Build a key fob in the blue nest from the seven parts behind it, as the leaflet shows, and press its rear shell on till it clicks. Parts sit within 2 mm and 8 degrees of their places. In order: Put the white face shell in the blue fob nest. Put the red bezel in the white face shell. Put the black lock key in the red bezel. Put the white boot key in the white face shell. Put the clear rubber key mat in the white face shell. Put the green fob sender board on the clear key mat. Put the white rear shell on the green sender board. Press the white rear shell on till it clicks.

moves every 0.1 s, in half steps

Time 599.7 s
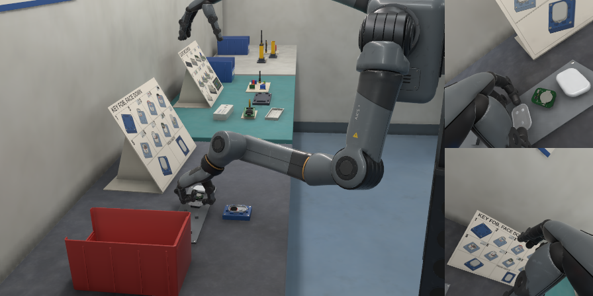C520 R484544622501600500409500542096t517487622i529606624m506607625r482607621e573508670 L478654572503599510598499482021t517480608i526429609m506456571r487460564e572603508

L509480496500498500500
L523478490500492500500
L542480482502488501500
L562484477500488500500
L573490474500488500500
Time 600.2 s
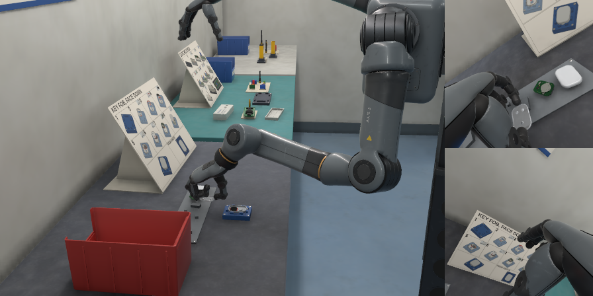C520 R484544622501600500409500542096t517487622i529606624m506607625r482607621e573508670 L489648568502599511599499490021t517480608i526429609m506456571r487460564e581603505

L574494472500488500500e571494475
L572498472500488500500
L565502474498488499500
L553506481498488499500
L539510488500488500500
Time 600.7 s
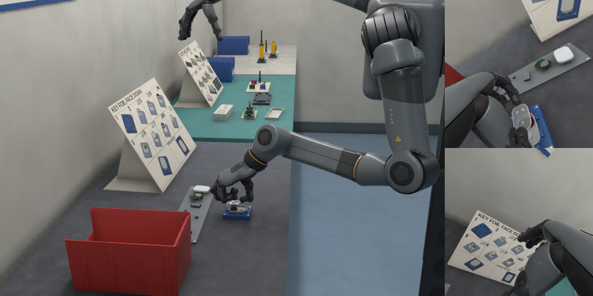C520 R484544622501600500409500542096t517487622i529606623m506607625r482607621e573508670 L505648561500599511600499501021t517480608i526429609m506456571r487460564e599601501

L523512492501492498500
hold
hold
L500500500
hold
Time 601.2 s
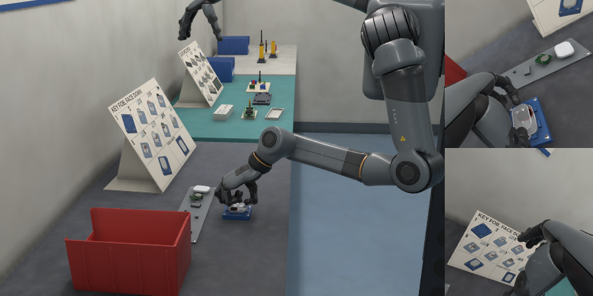C520 R484544622501600500409500542096t517487622i529606623m506607625r482607621e573508670 L507650561501599511600498504021t517480608i526429609m506456571r487460564e602601501

L502504501
L500514500500502500500
L500516500500504500500
L500510500
hold
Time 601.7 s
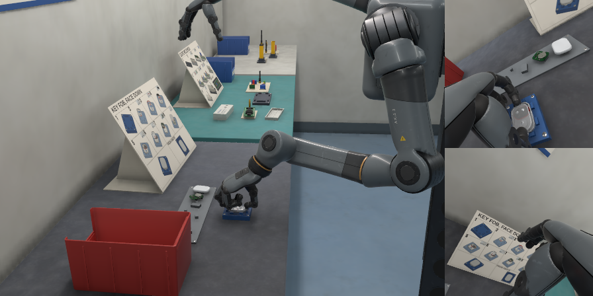C520 R484544622501600500409500542096t517487622i529606624m506607625r482607621e573508670 L507652561501599511600498502021t517480608i526429609m506456571r487460564e602601501

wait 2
Lt500499500i500501500
Lt499500500i500501500
Lt500501500i500499500
Lt500502500i500498500
Lt500503500i500497500
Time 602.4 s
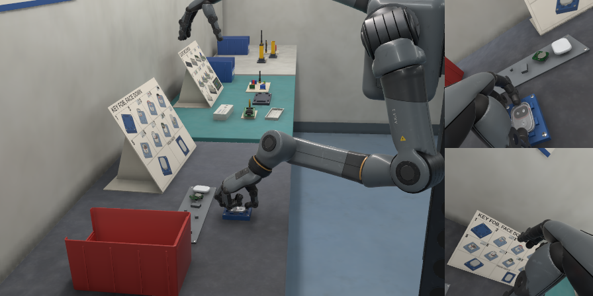C520 R484544622501600500409500542096t517487622i529606624m506607625r482607621e573508670 L508652561501599511600498502023t517482608i526427609m506456571r487460564e602601501

Lt500502500i500497500m500500502r500500501
Lr500500502
Lm500500502
hold
Lm500500501
Lm500500501r500500501
Lt500499500m500500501
Lm500500501
L500494500
L500486500
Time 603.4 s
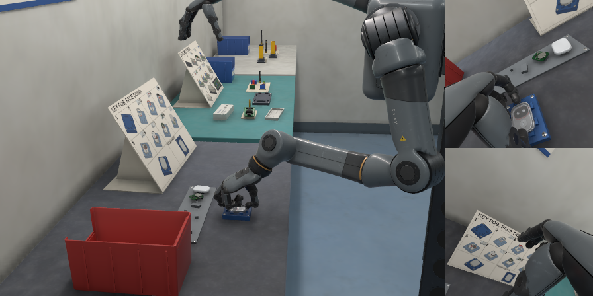C520 R484544622501600500409500542096t517487622i529606623m506607625r482607621e573508670 L508652561501599511600499502025t517482608i527425609m506456575r487460566e602601501

L492482508500492500500t500494500i499506500
L478482521500480500500t500489500i499511500e475516533
L459484537500470500500t501498499i500502499m500500499r500500499e444522541
L443490551500468500500i500502499m500500501r500500501e415520546
L433496559500468500500t500501500i499503500m500500501e401514552
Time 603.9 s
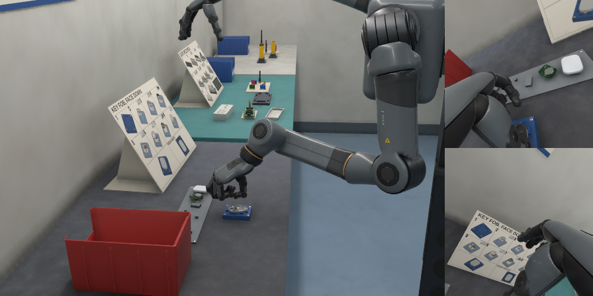C520 R484544622501600501409500542096t517487622i529606624m506607625r482607621e573508670 L499648568499599512598498521017t518477607i526431609m506456574r487460566e592604509

L430500562501466498500m500500501r500500501e394506554
L433504559501466498500t500496500e400498556
L440506554500468500500t500495500e407490554
L451510543500468500500e422486545
L465512530500468500500t500497500e438486539
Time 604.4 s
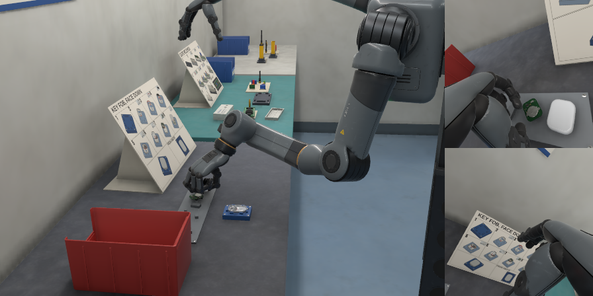C520 R484544622501600501409500542096t517487622i529606624m506607625r482607621e573508670 L482650582497599511587497550010t517473608i526436609m506456575r487460567e566603523

L481510518500476500500t500501499i500502499m500500499r500500499e461490529
L492504506500488500500t500501500i500501500e484494514
Lt500500499i500502499
Lt500499500m500500498r500500498
Li500500499m500500501r500500501
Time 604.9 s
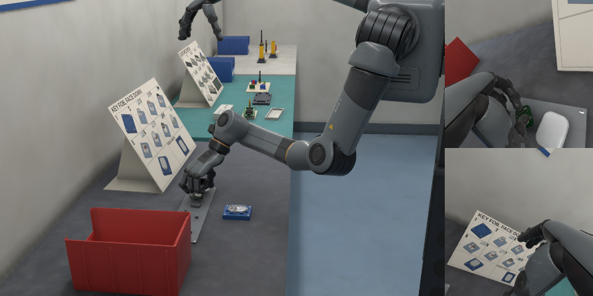C520 R484544622501600500409500542096t517487622i529606623m506607625r482607621e573508670 L480651585496599511580497559009t517472607i525438608m506456574r487460566e561602527

L500504500t500499500i500499500m500500501r500500501
L500514500t500499500e494498492
L502516501i500499501e492498492
hold
L500502500
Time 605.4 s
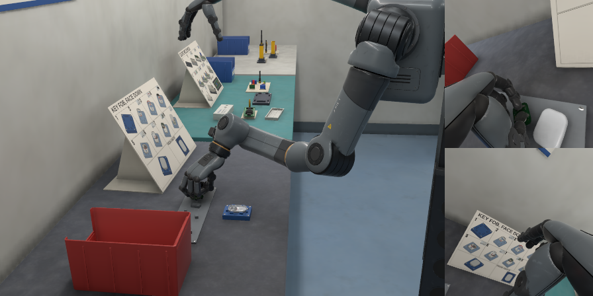C520 R484544622501600500409500542096t517487622i529606624m506607625r482607621e573508670 L480654585496599511580497559008t518471607i525436609m506456575r487460567e560602526

hold
hold
Lt500495500i500505500
hold
hold
hold
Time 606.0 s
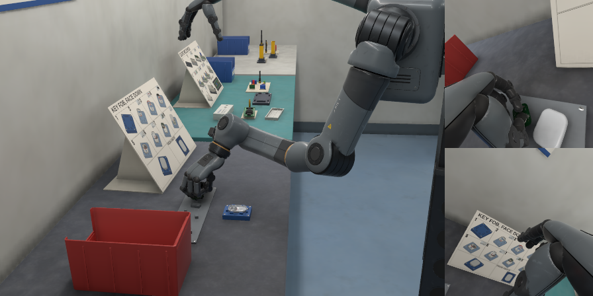C520 R484544622501600500409500542096t517487622i529606624m506607625r482607621e573508670 L480654585496599511581497559002t518467607i525441609m506456575r487460567e560602526

Lt500502500i500501499m500500499r500500499
Lm500500497r500500498
Lt500501500i500502499r500500497
Lm500500497
Lt500498500i500500501m500500502r500500502
Li500501500m500500502r500500502
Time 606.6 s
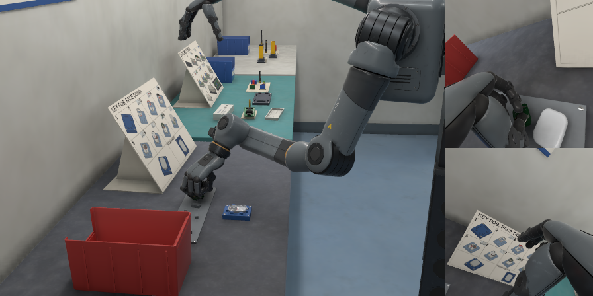C520 R484544622501600500409500542096t517487622i529606624m506607625r482607621e573508670 L480654585496599511581497559002t518468607i525442608m506456572r487460564e560602526

Lt500498500i500499500m500500503r500500502
Li500499500
hold
Lt500505500i501494500
hold
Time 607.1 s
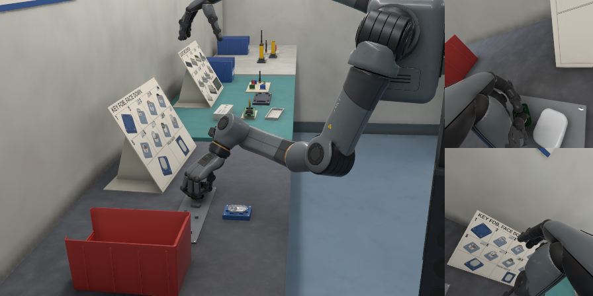C520 R484544622501600500409500542096t517487622i529606624m506607625r482607621e573508670 L480654585496599511581497559002t518467607i525440609m506456575r487460566e560602526

hold
hold
hold
hold
L502502501500498500500
L504502501500496500500
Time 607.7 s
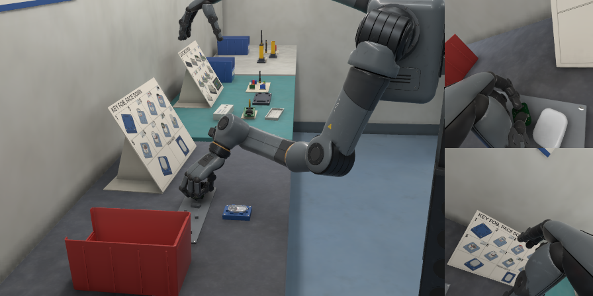C520 R484544622501600500409500542096t517487622i529606624m506607625r482607621e573508670 L480654585496599511580496560008t518471607i526436608m506456575r487460566e561602526

L504502501500496500500
hold
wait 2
Lt500495500i500504500
hold
Li500504500
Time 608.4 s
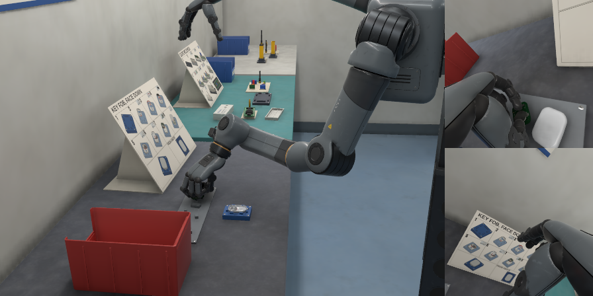C520 R484544622501600500409500542096t517487622i529606624m506607625r482607621e573508670 L480654585496599511579496561004t517468607i525438609m506456575r487460566e561602527

Lt500501500i500501500
Li500501499m500500498r500500499
Lm500500497r500500498
L500500500t500499499i500501499r500500497
Li500501500m500500498
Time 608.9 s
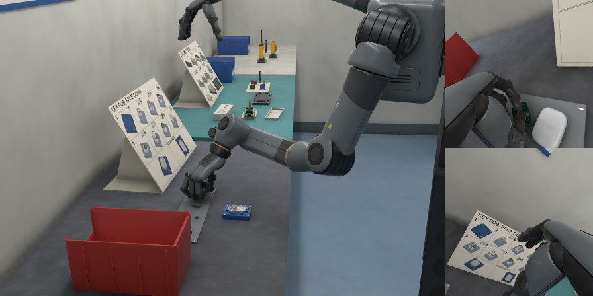C520 R484544622501600500409500542096t517487622i529606624m506607625r482607621e573508670 L480654585496599511579496561005t517469607i525439608m506456572r487460565e561602527

hold
L500494500t500499500
L500486500
L508480492500506500500
L522478479500520500500
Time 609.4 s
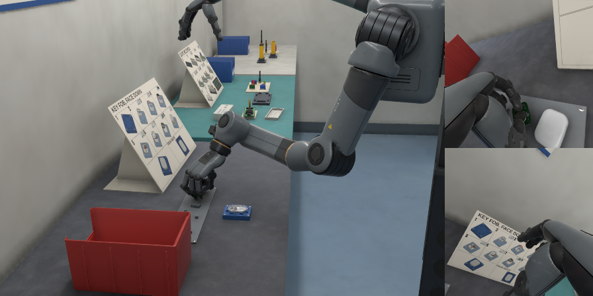C520 R484544622501600500409500542096t517487622i529606624m506607625r482607621e573508670 L481652584496599511580497560005t517469607i525439609m506456571r487460563e561602526

L541482463499530502500
L560484448499534502500e550502406
L570488440500534500500e557492397
L572494439500532500500i500502499e558482398
L567498441500532500500
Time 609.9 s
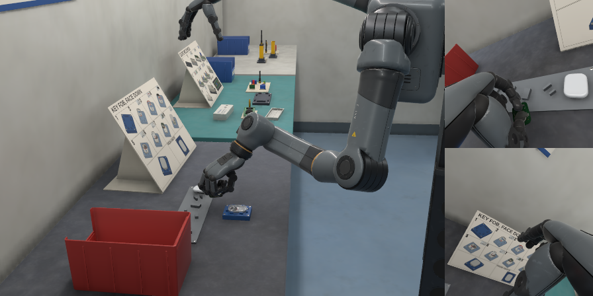C520 R484544622501600500409500542096t517487622i529606623m506607625r482607621e573508670 L496648571498599511594498534005t517469608i525439609m506456571r487460563e574601502

L562502446500532500500
L549506455500534500500
L535512468500534500500
L522510481501526498500
hold
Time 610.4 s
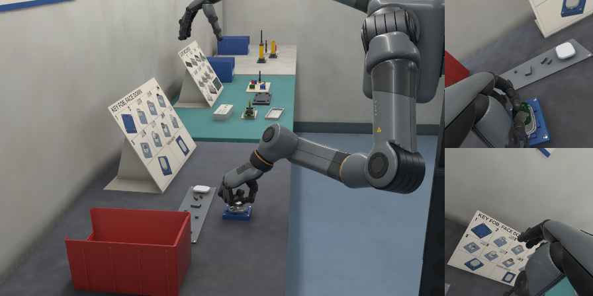C520 R484544622501600500409500542096t517487622i529606623m506607625r482607621e573508670 L509649561502599511600498505005t517469608i525439609m506456571r487460563e583592482

L502502499500502500500
hold
L500500500
L500504500
L502516501501502498500
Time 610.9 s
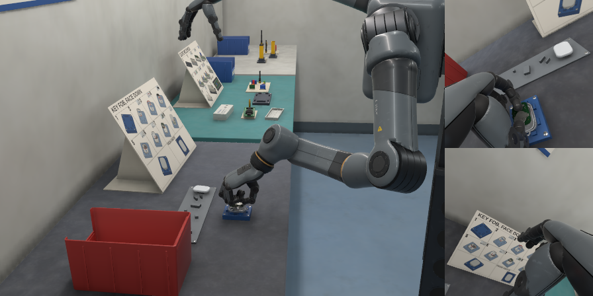C520 R484544622501600500409500542096t517487622i529606624m506607625r482607621e573508670 L509650560502599511600498504005t517469608i525439609m506456571r487460563e584592482

L502518501
hold
hold
hold
Li500501500
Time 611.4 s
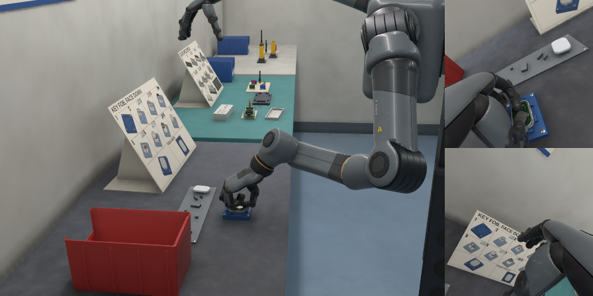C520 R484544622501600500409500542096t517487622i529606623m506607625r482607621e573508670 L509652560503599512600497503005t517469608i525439609m506456571r487460563e584592482

Lt500499500i500501500
Lt500501500i500499500
Lt500502500i500498500
hold
Li500498500m500500501r500500501
Lm500500502r500500502
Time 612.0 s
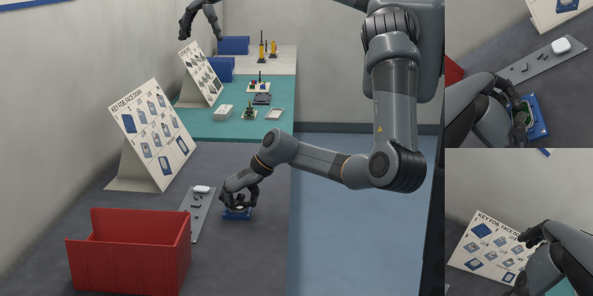C520 R484544622501600500409500542096t517487622i529606624m506607625r482607621e573508670 L509652560503599512600497503008t517471608i525437609m506456572r487460564e584592482

Li500499500m500500503r500500503
hold
hold
L500492500
L499484504t500503500i500497500e491496495
L488482515500504500500t500508500i501492500
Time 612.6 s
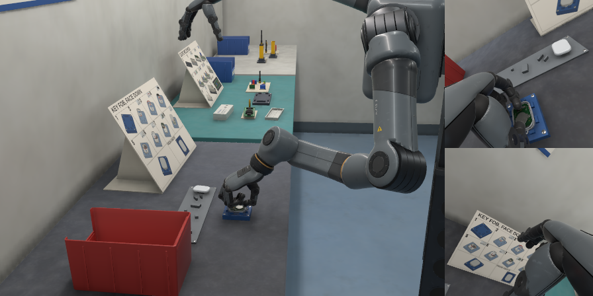C520 R484544622501600500409500542096t517487622i529606623m506607625r482607621e573508670 L509651561503599512600497503009t517472608i526436609m506456574r487460566e583592482

L475482533499506502500t500512501i501487500
L459488553499508502500t500511501i501489500
L449494567500508500500t500507500
L445498572500508500500
L445502572500508500500
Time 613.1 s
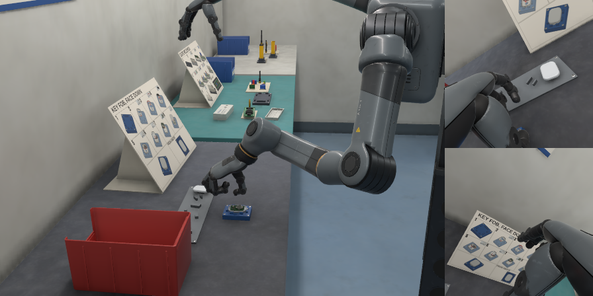C520 R484544622501600501409500542096t517487622i529606623m506607625r482607621e573508670 L498648575503599511600498496028t517484608i527423609m506456574r487460566e571596493

L446504570500508500500e439510558
L446504568499508502500e441504559
L451506566501508502500e450500555
L457508559502508501500
L468512543501508502500
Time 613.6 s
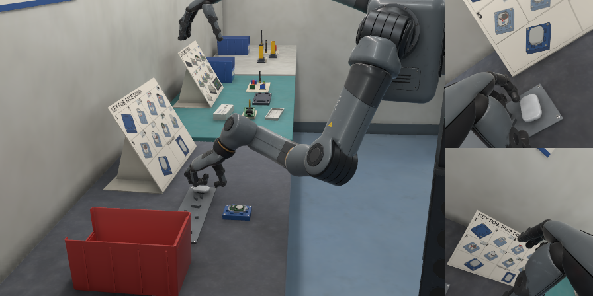C520 R484544622501600501409500542096t517487622i529606624m506607625r482607621e573508670 L485650593503599511599498489029t517485608i527423609m506456574r487460566e556597509

L478512527501508502500
L491508512
L497502503
L500500500500500500500
hold
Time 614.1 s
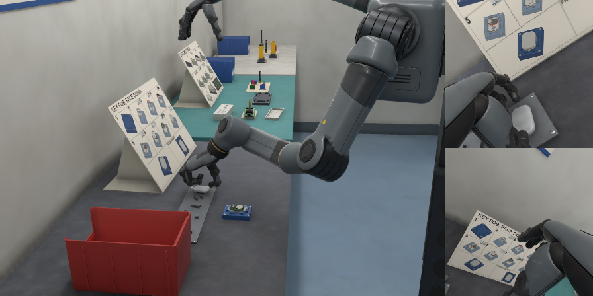C520 R484544622501600501409500542096t517487622i529606624m506607625r482607621e573508670 L482652597503599511599499485029t517485608i527423609m506456574r487460566e554597512

hold
L501510496
L502520494
L503516497
hold
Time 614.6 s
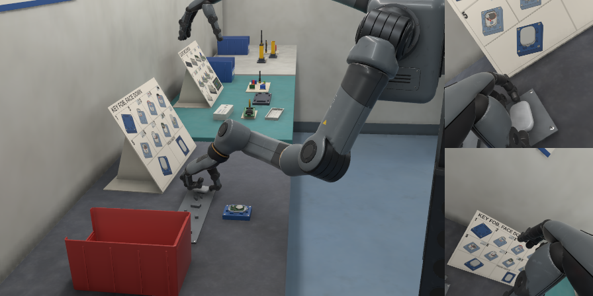C520 R484544622501600500409500542096t517487622i529606624m506607625r482607621e573508670 L482655596503599511599499485029t517485608i527423609m506456574r487460566e554597512

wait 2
Lt500496500i499505500
Lt501498500i500502500m500500499r500500499
Lt500498500m500500501r500500501
Li500501500
Lt500498499i500503499m500500499r500500499
Lm500500497r500500497
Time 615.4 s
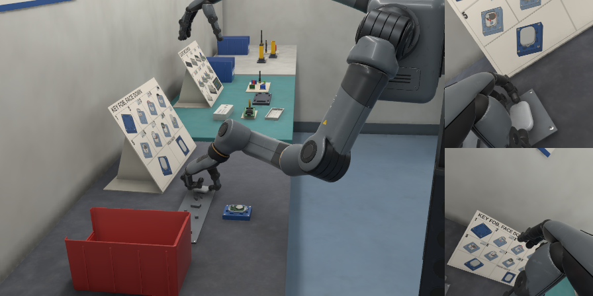C520 R484544622501600500409500542096t517487622i529606624m506607625r482607621e573508670 L482655596503599511599499485026t517483608i527425609m506456575r487460567e554597512

Li500503499
Lm500500497r500500497
Lm500500497
Lr500499498
hold
L500496500
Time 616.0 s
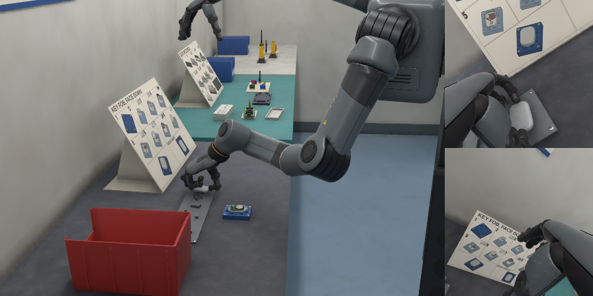C520 R484544622501600500409500542096t517487622i529606624m506607625r482607621e573508670 L482655596503599511599499485026t517483608i527425609m506456570r487459562e554597512

L500486500
L506480491500498500500
L516478477500494500500
L530482458500492500500
L543486441500492500500
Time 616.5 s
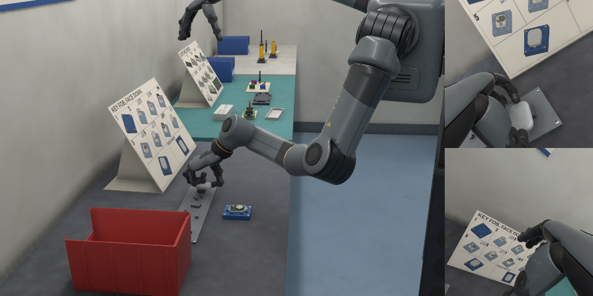C520 R484544622501600500409500542096t517487622i529606624m506607625r482607621e573508670 L485650591502599511599499489026t517483608i527425609m506456569r487459562e557598507

L552490431500492500500e546496436
L552492429500492500500
L552494429498492499500
L552498429498492499500
L549500434500490500500
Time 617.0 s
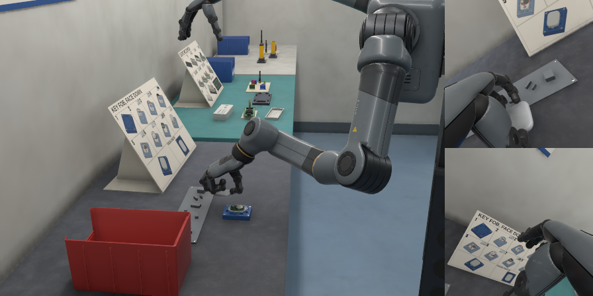C520 R484544622501600500409500542096t517487622i529606623m506607625r482607621e573508670 L499648573501599511600499496026t517483608i527425609m506456569r487459562e572596490

L545504440500490500500
L538506450498492499500e539482463
L529510462498492499500
L516510479501494498500
L506506491
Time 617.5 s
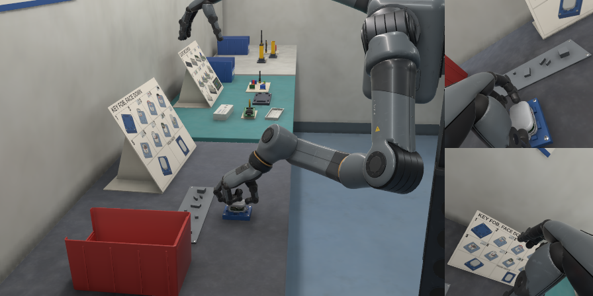C520 R484544622501600500409500542096t517487622i529606624m506607625r482607621e573508670 L508650561501599511600499504026t517483608i527425609m506456569r487459562e582592482

hold
hold
hold
L500506500
L499512502
L499512502
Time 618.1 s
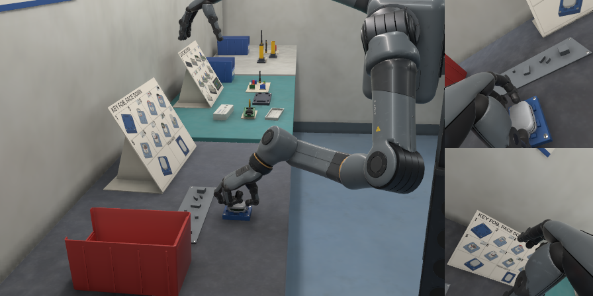C520 R484544622501600500409500542096t517487622i529606624m506607625r482607621e573508670 L508651561501599512600498504026t517483608i527425609m506456569r487459562e582592482

L500510500
hold
hold
hold
hold
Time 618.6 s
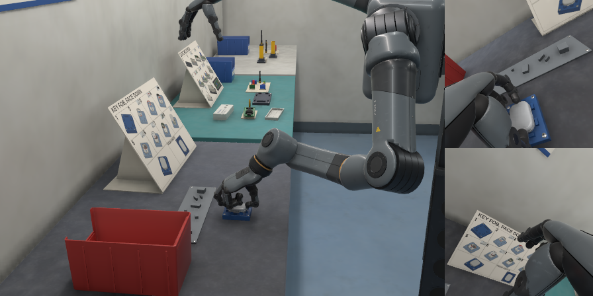C520 R484544622501600500409500542096t517487622i529606624m506607625r482607621e573508670 L508652561501599511600498504026t517483608i527425609m506456569r487459562e583592482

L502500501
hold
hold
hold
Lt500499500i500502500
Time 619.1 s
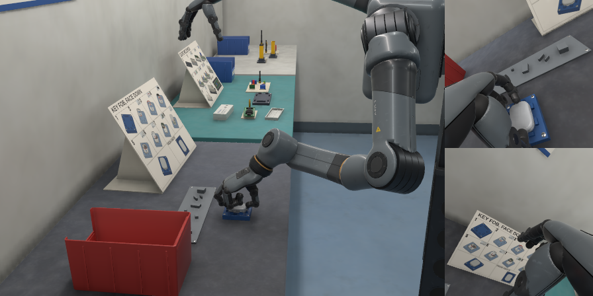C520 R484544622501600500409500542096t517487622i529606624m506607625r482607621e573508670 L508652561501599511600498504026t517483608i527425609m506456569r487459562e583592482

Lt499500500i500501500
Lt500501500i500499500
Lt500502500i500498500
hold
Li500498500
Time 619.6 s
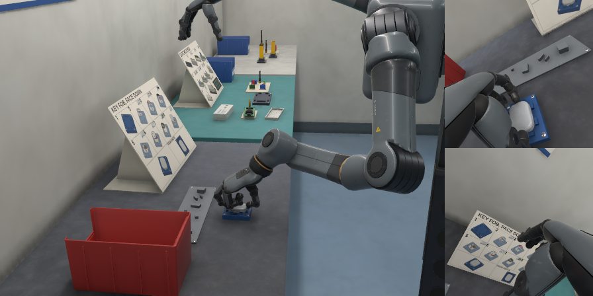C520 R484544622501600500409500542096t517487622i529606623m506607625r482607621e573508670 L508652561501599511600498504028t517485608i527423609m506456569r487459562e583592482

Lt500501500m500500502r500501502
Lm500500504r500501503
Lm500500504r500501504
Lm500500503
Lm500500502r500500502
L500496500
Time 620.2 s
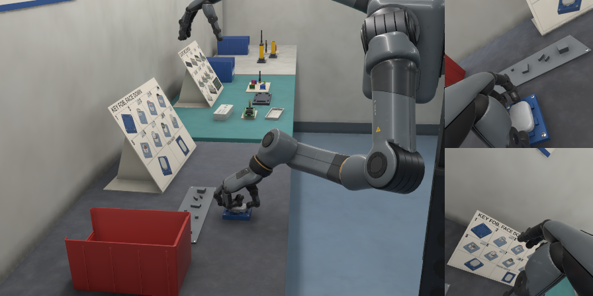C520 R484544622501600500409500542096t517487622i529606623m506607625r482607621e573508670 L508652561501599511600498504029t517485608i527422609m506456574r487460566e583592482

L500488500
L500486500t500495500i499506500
Lt500490500i499510500
Lt501494499i500506498m500500499r500500499
Lt501501500i500501500m500500501r500500501
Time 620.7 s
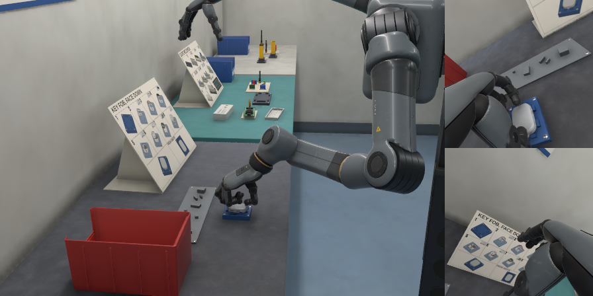C520 R484544622501600500409500542096t517487622i529606624m506607625r482607621e573508670 L508650561501599511600498504018t517478608i526430609m506456575r487460566e583592482

Lt501500500i500503500m500500501
Lt500499500m500500501r500500501
Lt500496500
Lt500497499i500502499m500500499r500500499
Lt500489497i499510496m500500497r500500497
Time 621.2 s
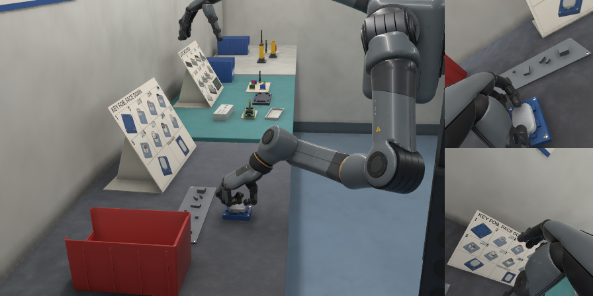C520 R484544622501600500409500542096t517487622i529606624m506607625r482607621e573508670 L508650561501599511600498504016t518477608i526433608m506456575r487460567e583592482

Lt500499500i500500501m500500499r500500499
L500502500t500498500i500501500
L500506500t500504501i501494502m500500502r500500502
L500510500m500500501r500500501
L500512500
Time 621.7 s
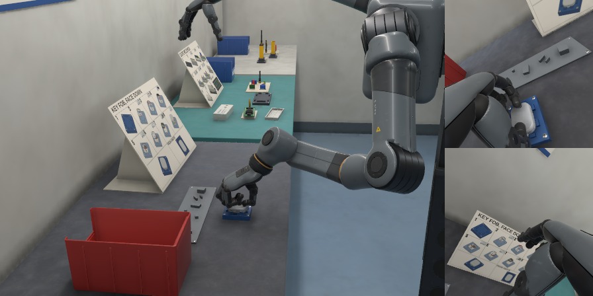C520 R484544622501600500409500542096t517487622i529606624m506607625r482607621e573508670 L508651561501599512600499504012t518474607i526434608m506456575r487460567e583592482

L502512501
L502516501t499501502i500498502
L502520501
L502522501
L501526498i500498503
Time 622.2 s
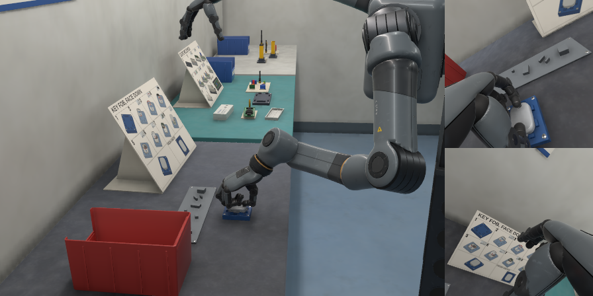C520 R485544622500600501409500542096t517487622i529606624m506607625r482607621e573508670 L508652561500599512600499504012t517474606i526434607m506456575r487460567e583592483

L501528498t500501503
L501530498t500502503i500497503
hold
Lt500502504i500497504
L502530499497498497500
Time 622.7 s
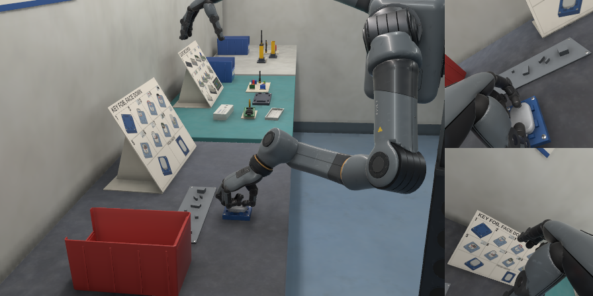C520 R485544622500600501409500542096t517487622i529606624m506607625r482607621e573508670 L508652561500599512600500504012t517474606i526434608m506456575r487460567e583593483

Li500496504
Lt500503504
Lt501503504
L503524497i500495504
L503510497
L502498499499500498500t501504504e496494493
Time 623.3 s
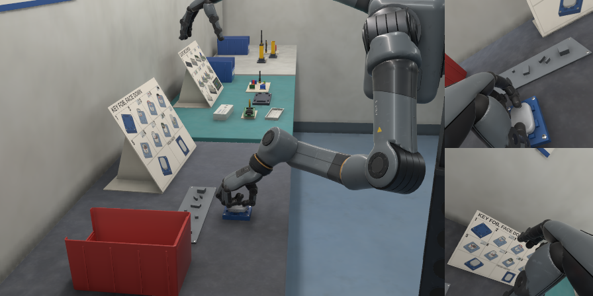C520 R485544622500600500409500542096t517487622i529606623m506607625r482607621e573508670 L508651561501599511600499504012t517473608i526433609m506456575r487460567e583593483

L501488498i500495503
L501476498t500509503i501491502
L502462501t500510499i501489499
L502450501t499513504i501488504
L500438500t499513509i501487511
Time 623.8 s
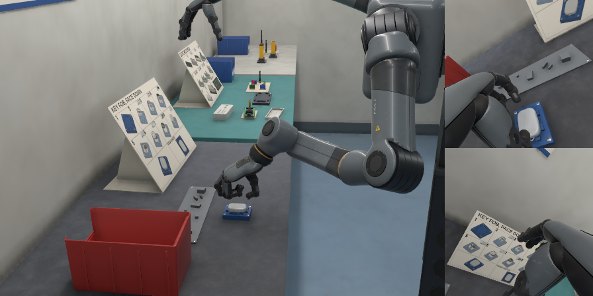C520 R484544622501600500409500542096t517487622i529606623m506607625r482607621e573508670 L508643561501599511600498504031t518486611i527420612m506456575r487460567e582591481

L500436500t499515512i501487513
L500440500t500518508i501485508e486492492
L500450500t500517503i501485502
L500460500t500512499i501489499
L502476501
